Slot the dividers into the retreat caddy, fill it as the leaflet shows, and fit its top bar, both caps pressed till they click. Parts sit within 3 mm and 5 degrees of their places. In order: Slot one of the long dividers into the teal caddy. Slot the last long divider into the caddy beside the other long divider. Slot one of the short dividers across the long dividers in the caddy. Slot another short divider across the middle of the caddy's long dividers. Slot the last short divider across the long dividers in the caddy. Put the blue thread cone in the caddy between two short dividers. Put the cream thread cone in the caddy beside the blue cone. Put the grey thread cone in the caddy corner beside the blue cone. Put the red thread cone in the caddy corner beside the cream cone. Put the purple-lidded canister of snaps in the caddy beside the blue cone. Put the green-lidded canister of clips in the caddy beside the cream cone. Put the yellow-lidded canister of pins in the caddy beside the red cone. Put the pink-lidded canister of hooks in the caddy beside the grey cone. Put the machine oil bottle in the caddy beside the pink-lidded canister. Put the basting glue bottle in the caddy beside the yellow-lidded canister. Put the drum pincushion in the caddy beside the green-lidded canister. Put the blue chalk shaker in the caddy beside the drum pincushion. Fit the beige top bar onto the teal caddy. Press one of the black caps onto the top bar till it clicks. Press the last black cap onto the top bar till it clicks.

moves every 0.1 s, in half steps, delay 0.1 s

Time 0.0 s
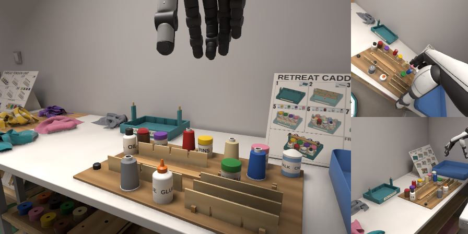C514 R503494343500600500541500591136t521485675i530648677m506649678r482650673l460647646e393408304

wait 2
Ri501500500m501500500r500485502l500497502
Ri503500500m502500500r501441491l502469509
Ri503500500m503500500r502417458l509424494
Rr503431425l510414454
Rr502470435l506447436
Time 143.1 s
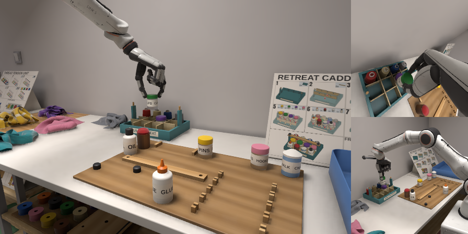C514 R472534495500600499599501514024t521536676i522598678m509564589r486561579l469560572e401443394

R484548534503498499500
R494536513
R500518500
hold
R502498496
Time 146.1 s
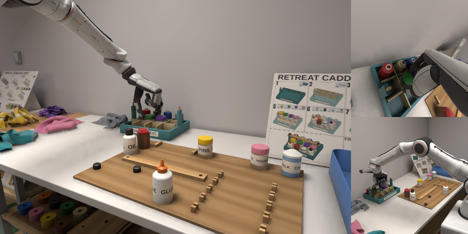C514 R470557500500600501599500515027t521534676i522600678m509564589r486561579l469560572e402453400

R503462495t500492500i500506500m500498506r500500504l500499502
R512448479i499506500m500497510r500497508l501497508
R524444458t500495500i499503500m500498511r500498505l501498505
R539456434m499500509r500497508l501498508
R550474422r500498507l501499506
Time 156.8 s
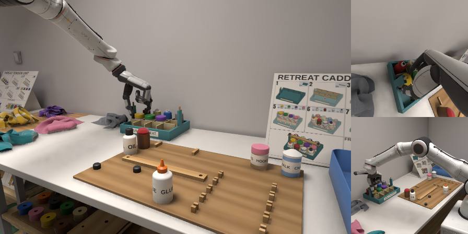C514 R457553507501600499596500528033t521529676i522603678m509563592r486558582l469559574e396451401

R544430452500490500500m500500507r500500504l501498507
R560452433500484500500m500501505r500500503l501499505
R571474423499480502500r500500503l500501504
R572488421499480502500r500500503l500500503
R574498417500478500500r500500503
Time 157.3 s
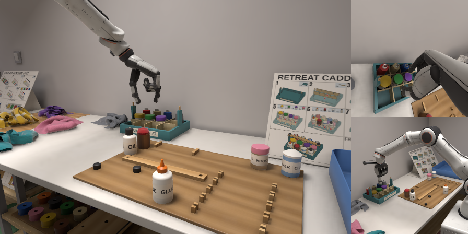C514 R470538493501600499592499539036t522527676i522606678m509562605r486557590l470555583e400437388

R571502418502478501500r500500503
R574504417502478501500
R573506419502478501500
R571504423500478500500
R565504426500480500500
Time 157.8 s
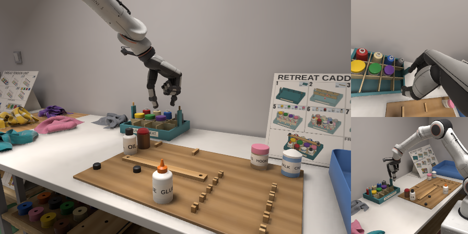C514 R490539471501600500581499558036t522527676i522606678m509562605r486557594l469555585e408430374

R561504429500482500500
R561504431502482501500
R560504433502480501500
R560504433500480500500
R561504431500480500500
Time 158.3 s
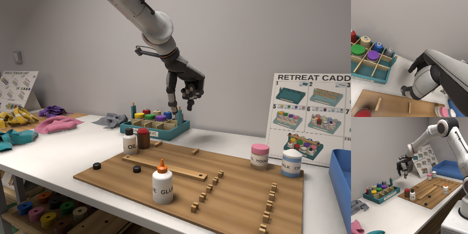C514 R507541453501600500569499572036t522527676i522606678m509562605r486557594l469555585e417429366

R563504430501480503500
R569506422501478503500
R572506421500478500500
R574506417500476500500
R571506418500476500500
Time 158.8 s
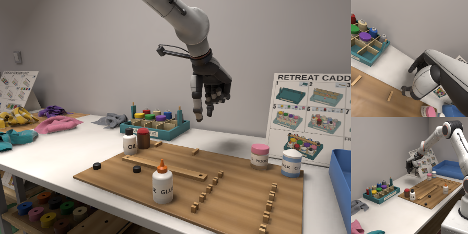C514 R526542433500600500553500585036t522527676i522606678m509562605r486557594l469555585e429435358

R570506420500478500500
R574506417500478500500
R574506417502480501500
R569506422502484501500
R561506429500490500500
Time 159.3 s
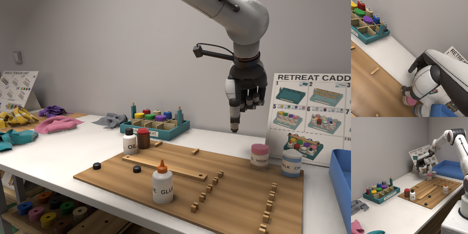C514 R546544411500600500533500594036t522527676i522606678m509562605r486557594l469555585e445450350

R549504441
R533502462500498500500
R516498481
R503498493
hold
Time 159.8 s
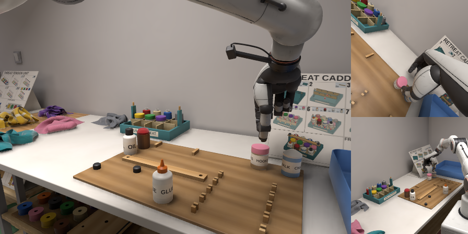C514 R558546398500600501528499596036t522527676i522606678m509562605r486557594l469555585e454464345

hold
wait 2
R496498500
R495498502
R495496502
hold
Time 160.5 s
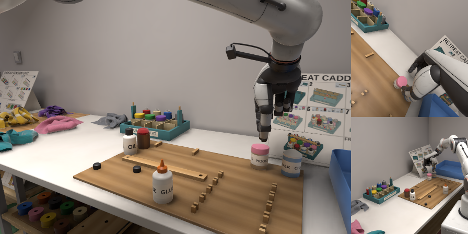C514 R558546398500600500528500596036t522527676i522606678m509562605r486557594l469555585e454463345

hold
hold
R498508499
R496522498
R496536498
R498542499
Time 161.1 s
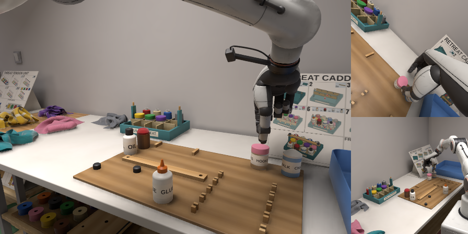C514 R558549398500600500528500596036t522527676i522606678m509562605r486557594l469555585e454465345

R498536499
R496524498t500502500i500498500
R496510498t500504500i500496500
R498504499t500504500i500496500
R498500499t500504500i500496500
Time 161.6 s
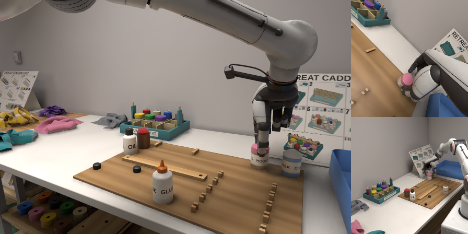C514 R558557398500600500528500596032t522529676i522604678m509562605r486557594l469555585e455467345

Rt499503500i499496500
Rt499503500i499496500
Rt500503500i500495500
Rt500503500i500495500
Rt500499500i500495500
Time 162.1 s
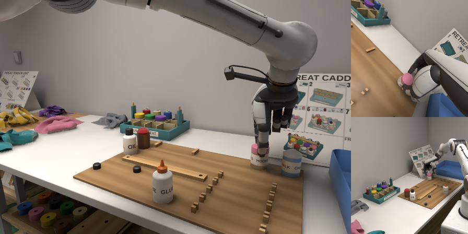C514 R558557398500600500528500596026t521533676i521599678m509562605r486557594l469555585e455467345

Rt500503499i500496499r500500499l501500499
Rt501511498i502490497m500500496r500500496l501501497
R498494499t501519497i502484496l501501496
R497480501t501519496i502484496m500500495r500500496l501501496
R494462504i502483496m500500495r500500496l501501496
R480446524500498500500i502482496r500500496
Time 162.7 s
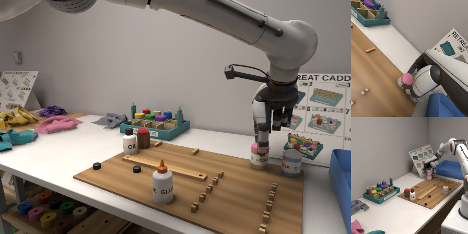C514 R558556398500600500528500596023t521535676i522597678m509562601r486557590l470556581e455467345

R466442546500496500500m500500496r500501496l500501497
R452448566500494500500m500500496r499501496l500500497
R444456573500490500500
R441462580499488502500t502518496m500500496r499501496l500501497
R439464584499486502500
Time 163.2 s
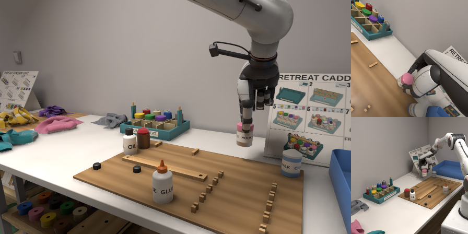C514 R549543411500600500524499597023t521535676i521597678m509562594r486558584l470557576e449456350

R440468582500486500500m500501497l500501497
R441470579500486500500m500502498r500502498l500501498
R438468581502486501500
R438468581502486501500
R441468580502488501500
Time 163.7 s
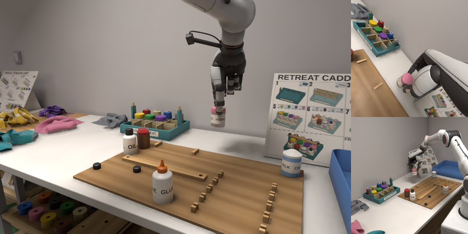C514 R533535434500600500511500599024t522535676i521597678m509564590r486560580l469559572e442450359

R441470580500488500500
R441468580500486500500
R441466580502486501500
R441468580502486501500
R440470582502486501500
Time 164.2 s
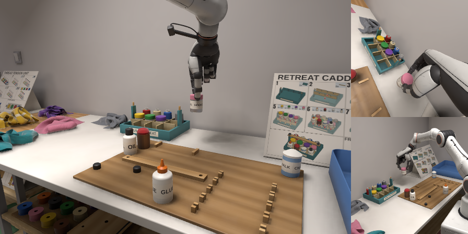C514 R516526459500600500497500600024t522535676i521597678m509564590r486560580l469559572e435449371

R440474582502488501500
R437476583502488501500
R441486579500490500500
R450498569500492500500
R465512548502496501500
